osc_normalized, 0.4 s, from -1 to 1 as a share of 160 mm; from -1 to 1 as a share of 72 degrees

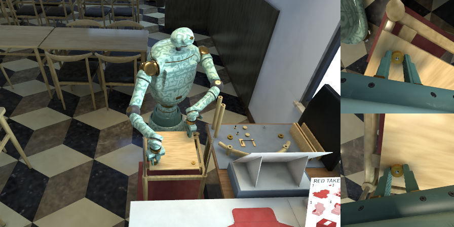R 531 -447 741, 0 -1 -100, 10 99 -1, 25. L 444 -104 742, 1 0 -100, 96 -28 0, 25. Base. Camera 1354 -956 1976, -62 45 -65, 56 83 5

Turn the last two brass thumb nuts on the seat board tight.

[0.000, 0.000, 0.000, 0.004, -0.004, -0.598, 1.00, -0.001, -0.004, -0.002, 0.004, 0.000, -0.639, 0.99, 0.000, 0.000, 0.000]
